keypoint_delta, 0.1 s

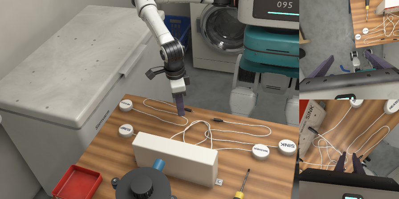R 5 816 848, 4 100 0, -8 0 100, 27. L 461 539 694, 0 100 0, -91 0 42, 128. Base. Camera 894, -9 66 75, 99 14 0

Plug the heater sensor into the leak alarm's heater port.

R507508521494500501510500501 L500500500 B500500500
